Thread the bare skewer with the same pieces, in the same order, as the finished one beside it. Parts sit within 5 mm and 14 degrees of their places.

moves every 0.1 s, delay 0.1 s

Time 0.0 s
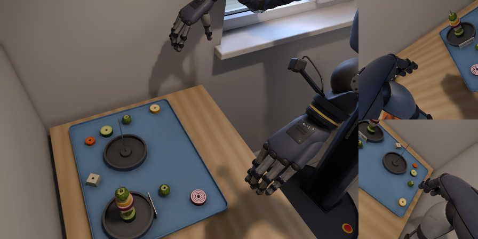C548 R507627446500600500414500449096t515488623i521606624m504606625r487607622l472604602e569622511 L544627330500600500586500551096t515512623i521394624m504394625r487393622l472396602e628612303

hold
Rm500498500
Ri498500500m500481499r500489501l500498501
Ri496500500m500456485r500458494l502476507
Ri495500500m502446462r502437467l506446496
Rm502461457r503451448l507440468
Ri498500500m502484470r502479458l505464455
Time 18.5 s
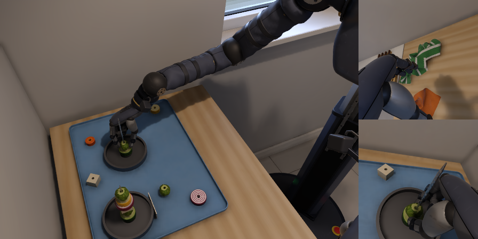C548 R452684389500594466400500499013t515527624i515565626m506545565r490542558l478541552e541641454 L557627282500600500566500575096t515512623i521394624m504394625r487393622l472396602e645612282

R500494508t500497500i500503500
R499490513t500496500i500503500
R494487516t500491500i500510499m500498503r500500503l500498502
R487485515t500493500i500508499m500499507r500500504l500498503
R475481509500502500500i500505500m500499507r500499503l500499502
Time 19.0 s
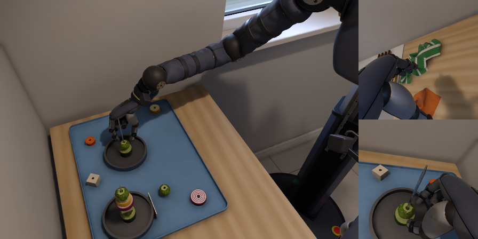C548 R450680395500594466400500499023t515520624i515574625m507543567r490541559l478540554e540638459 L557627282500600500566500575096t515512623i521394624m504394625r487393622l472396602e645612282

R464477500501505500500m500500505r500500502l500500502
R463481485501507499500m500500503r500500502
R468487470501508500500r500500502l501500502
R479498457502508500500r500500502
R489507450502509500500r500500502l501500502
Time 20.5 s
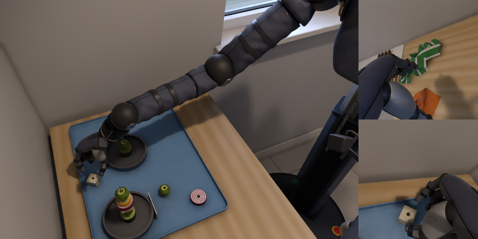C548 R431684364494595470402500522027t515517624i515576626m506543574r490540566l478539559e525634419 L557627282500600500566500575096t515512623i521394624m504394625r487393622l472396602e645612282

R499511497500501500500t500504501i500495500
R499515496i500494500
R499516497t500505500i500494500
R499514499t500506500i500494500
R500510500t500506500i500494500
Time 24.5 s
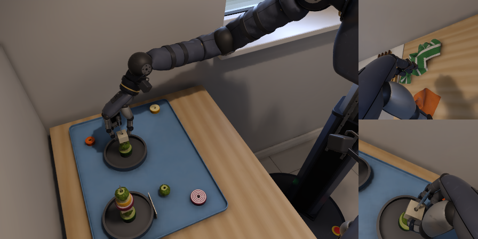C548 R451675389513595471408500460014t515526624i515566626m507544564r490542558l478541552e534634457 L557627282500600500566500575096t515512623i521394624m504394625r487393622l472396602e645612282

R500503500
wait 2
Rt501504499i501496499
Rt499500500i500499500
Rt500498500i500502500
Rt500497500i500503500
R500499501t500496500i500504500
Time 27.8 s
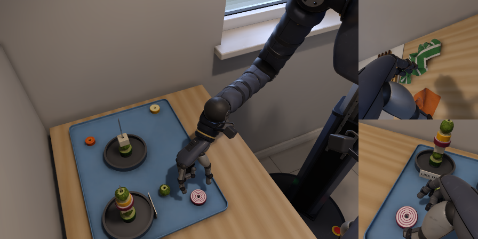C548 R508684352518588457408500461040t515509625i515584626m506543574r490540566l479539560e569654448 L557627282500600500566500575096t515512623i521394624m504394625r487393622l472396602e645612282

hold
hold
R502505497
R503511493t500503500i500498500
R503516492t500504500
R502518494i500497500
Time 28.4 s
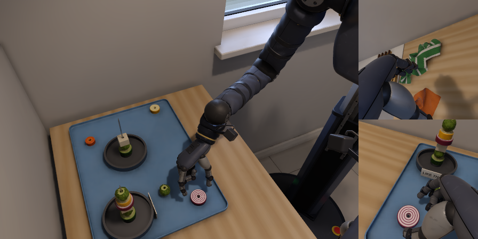C548 R509688351518588457408500460038t515510625i515583626m506543574r490540566l479539560e570654446 L557627282500600500566500575096t515512623i521394624m504394625r487393622l472396602e645612282

R501516497t500503500i500497500
R501512499t500503500i500496500
R501506500t500503500i500495500
Rt500504500i500495500
R500501500i500494500
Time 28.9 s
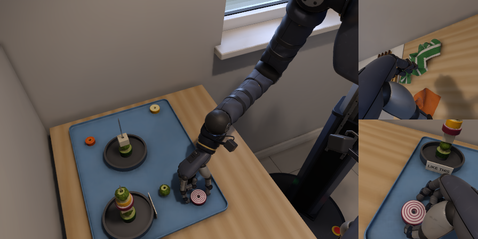C548 R509694349518588457408500460031t515514625i515577626m506543574r490540566l479539560e571655445 L557627282500600500566500575096t515512623i521394624m504394625r487393622l472396602e645612282

Rt500504500i500493500
Rt500505500i500493500
R499497500t500503499i500496499
R499491501t500508499i500493498m500501499r500501498l500500498
R493483505t500507499m501500497r500500497
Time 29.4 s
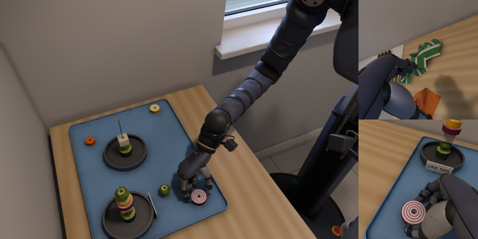C548 R509693350518588457408500460028t515515625i515572626m506543574r490540566l479539560e571655445 L557627282500600500566500575096t515512623i521394624m504394625r487393622l472396602e645612282

R485476511t500505499i500496499l500500497
R476472517m500500497r500500497
R469469522500501500500t500506499i501495499m500500497l500500498
R465468524t500507500i501493499m500500497r500501498l500501498
R464468524500502500500i501492499m500500497r500501498l500501498
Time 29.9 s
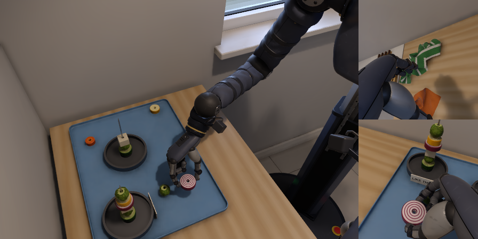C548 R497679358518588457408500461027t515516624i515572625m506543569r490540561l479539556e559650451 L557627282500600500566500575096t515512623i521394624m504394625r487393622l472396602e645612282

R464469525t501508500r499501498l500501498
R465469525500502500500t501507499i501493499m500501498r499501498l500501498
R464469525500502500500t500505499i500495499m500501499l500500499
R464469525500502500500m500500501r500501500l501500500
R464469526500502500500r500500501l501499501
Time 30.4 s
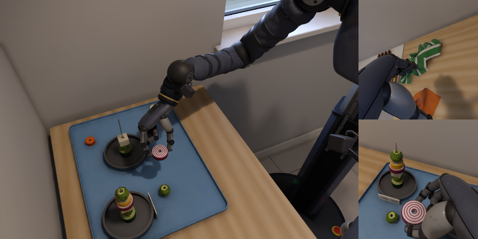C548 R477661371516588456406500465027t515516624i515572625m506544566r490542559l478541553e545642457 L557627282500600500566500575096t515512623i521394624m504394625r487393622l472396602e645612282

R464470526
R463475526500501500500
R462481526500502500500
R466489523
R474496518
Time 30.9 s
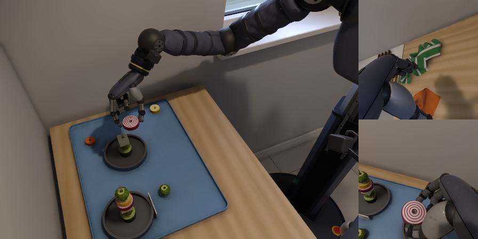C548 R457648385515588455405500467027t515516624i515572625m506544567r490541560l479540554e533632460 L557627282500600500566500575096t515512623i521394624m504394625r487393622l472396602e645612282

R485500511
R494500505
hold
hold
hold
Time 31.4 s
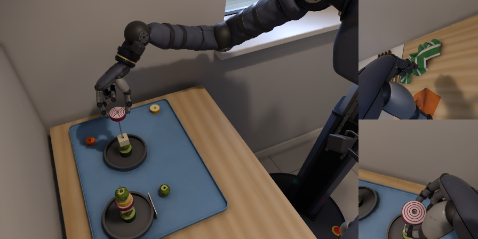C548 R451648389515588455405500467027t515516624i515572625m506544567r490541560l479540554e531631460 L557627282500600500566500575096t515512623i521394624m504394625r487393622l472396602e645612282

R500505498
R500510498
R500512498
R501514499
R501520500
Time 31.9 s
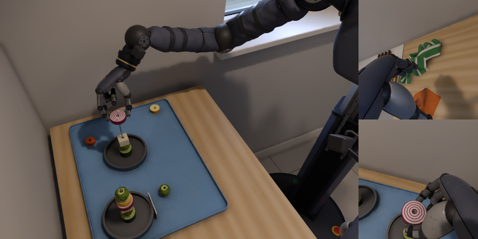C548 R451652388515588455405500467027t515516624i515572625m506544567r490541560l479540554e532632459 L557627282500600500566500575096t515512623i521394624m504394625r487393622l472396602e645612282

R500527501
R500533500
R500535500
R500528500
R501518500
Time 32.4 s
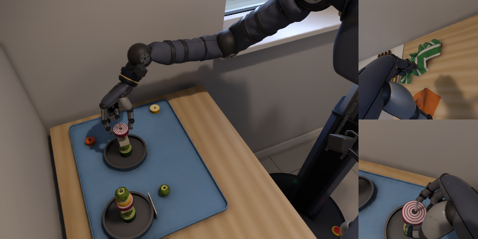C548 R451668389515588455405500467027t515516624i514572625m506544567r490541560l479540554e536637456 L557627282500600500566500575096t515512623i521394624m504394625r487393622l472396602e645612282

R500508500
R500503500
R500500500
hold
Rt500504500i501496500m500500501r500500501
Rt500501500i500499500r500500501
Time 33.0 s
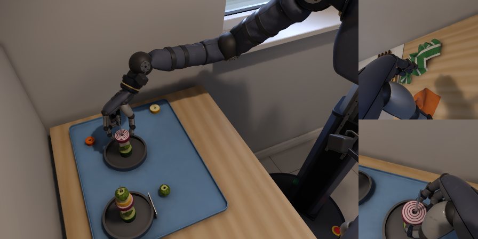C548 R451672389515588455405500467027t515516624i515572625m506544567r490541560l479540554e537637456 L557627282500600500566500575096t515512623i521394624m504394625r487393622l472396602e645612282

R500500500t500499500i500501500m500500499r500500499
Rt500498500i500502500m500500499r500500499
R500499501t500497500i500503500
R498495507t500496500i500504500
R497491513i500505500m500500503r500500502l500500502
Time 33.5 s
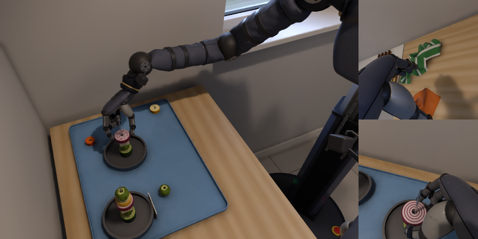C548 R451671389515588455405500467032t514513624i515575626m506544567r490541560l479540554e536637457 L557627282500600500566500575096t515512623i521394624m504394625r487393622l472396602e645612282

R497489519500501500500t500501500m500500505l500499503
R499490526501502500500t501503500m500500506
R506495535502506500500r500500502l501499503
R512500542503511500500m500500502l500500502
R517504542504515500500m500500501r500500502l500500502
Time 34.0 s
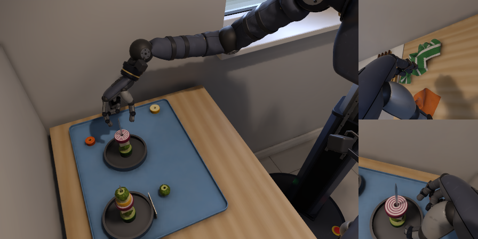C548 R451667404512589456403500474033t515514624i515579626m506544573r490541563l479539558e542635467 L556627282500600500566500575096t515512623i521394624m504394625r487393622l472396602e645612282

R520507538505516500500r500500502
R521512534505517499500
R521514531505517499500r500500502
R522516530505517500500r500499501
R523518532505516500500r500499501
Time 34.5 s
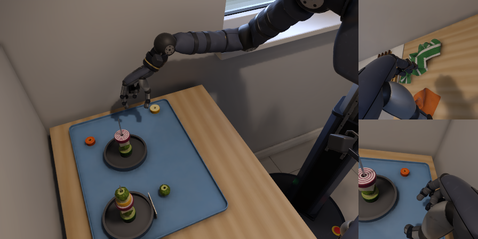C548 R461673424499593463400501506033t515514624i515579626m506543574r490541565l478539559e561641473 L557627282500600500566500575096t515512623i521394624m504394625r487393622l472396602e645612282

R523520534505515500500
R522520534504514500500
R517517528503509500500
R511513520502504500500
R505508511
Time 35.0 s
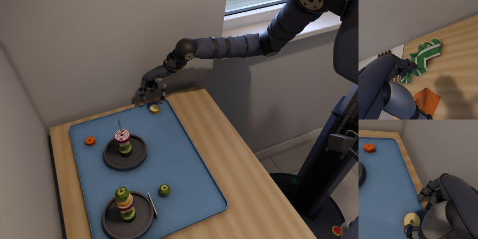C548 R472683441491595470404500528033t515514624i515579626m506543574r490540566l478539559e577644473 L557627282500600500566500575096t515512623i521394624m504394625r487393622l472396602e645612282

hold
hold
hold
hold
R499506496
R498512494t500504500i500495500
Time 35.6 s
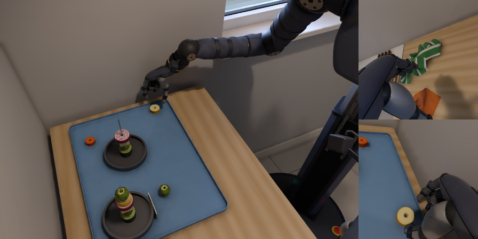C548 R472684443491595471404499529033t515514624i515579626m506543574r490540566l478539559e578644472 L557627282500600500566500575096t515512623i521394624m504394625r487393622l472396602e645612282

R498517494t500505500
R499518496t500505500i501494500
R499515498t500504500i501494500
R500512499t500504500i500494500
Rt500504500i500494500
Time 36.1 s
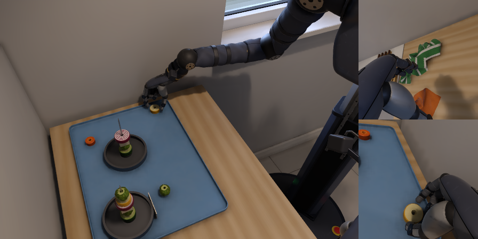C548 R471693440491595471404500529023t515520624i515571626m506543574r490540566l478539559e577646469 L557627282500600500566500575096t515512623i521394624m504394625r487393622l472396602e645612282

Rt500499500i500498500
R500501500t500504499i500495498m500500499r500500499
Rt500507499i501492498m500500497r500500497l501500497
R500499500t500508499i500494499
R500493500m500500497r500500497
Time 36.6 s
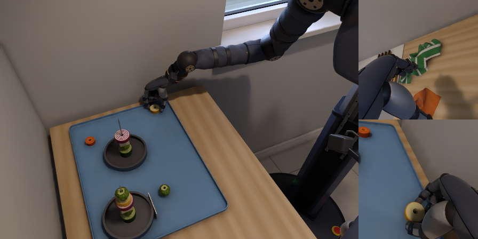C548 R472694440491595471404500529020t515520624i515568625m507544572r490540564l479539558e577646469 L557627282500600500566500575096t515512623i521394624m504394625r487393622l472396602e645612282

R498485498t501508499i501494499m500500497r500500497l501501497
R495476489500499500500t501508499i501492499m500500497r500500497
R492469479500498500500i501492498m500500497r500500497l500500498
R488465471500496500500m500500497r500501498l500501498
R486463467500493500500
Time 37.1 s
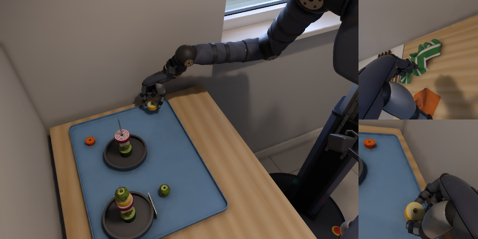C548 R469682434491595470404500527019t515522624i515568626m507544567r490540560l479539554e571646468 L557627282500600500566500575096t515512623i521394624m504394625r487393622l472396602e645612282

R485463465500492500500m500501498r499501498l500501499
R485464465500492499500
R485464465500491499500
R486464464499491500500r500502499
R485466462499492500500
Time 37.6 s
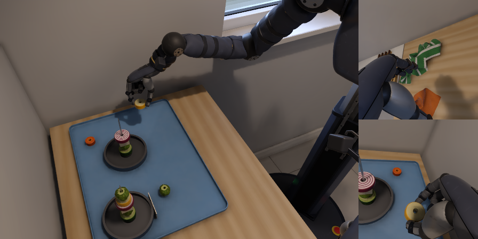C548 R461662415497595470401500512020t515522624i515568625m507545565r490541558l478541552e552642464 L557627282500600500566500575096t515512623i521394624m504394625r487393622l472396602e645612282

R484470461500492500500
R483475460500493500500
R483481460500494500500
R487489468
R491495478
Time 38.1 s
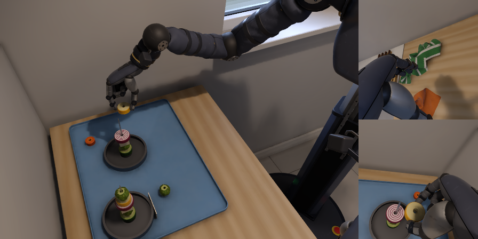C548 R453649393501595470400500499020t515522624i515568625m507545565r490543557l478541552e534636453 L557627282500600500566500575096t515512623i521394624m504394625r487393622l472396602e645612282

R496498489
R499499497
R501500500499499501500
hold
R500500500
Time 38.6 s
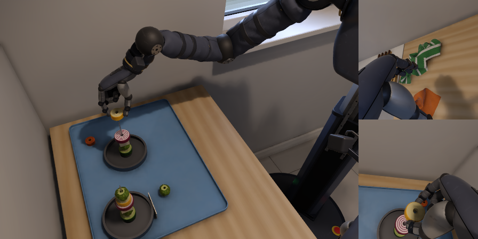C548 R451648389500595469400500498020t515522624i515568625m507545565r490543557l478541552e533636451 L557627282500600500566500575096t515512623i521394624m504394625r487393622l472396602e645612282

R500501500
R501504499
R501508499
R501510500
R500512501
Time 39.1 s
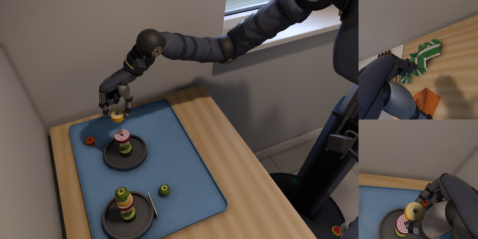C548 R451650389500595469400500498020t515522624i515568625m507545565r490543557l478541552e534637451 L557627282500600500566500575096t515512623i521394624m504394625r487393622l472396602e645612282

R500517500
R500522500
R501527500e508505502
R501529500
R500524500
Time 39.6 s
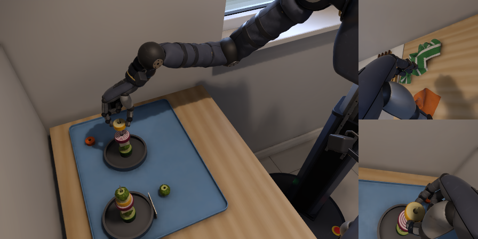C548 R451662389501595469400500498020t515522624i515568625m507545565r490543557l478541552e538640451 L557627282500600500566500575096t515512623i521394624m504394625r487393622l472396602e645612282

R500516500
R500508500
hold
hold
Rt500506499i501495499
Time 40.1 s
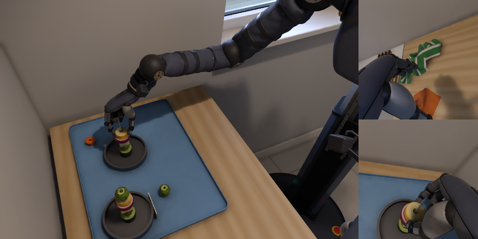C548 R451668389500595469400500498020t515522624i515568625m507545565r490543557l478541552e539641451 L557627282500600500566500575096t515512623i521394624m504394625r487393622l472396602e645612282

R500500500t500502500i500498500
Rt500499500i500501500
R500499501t500498500i500502500
R500495507t500497500i500503500
R501490513t501500500i500499500
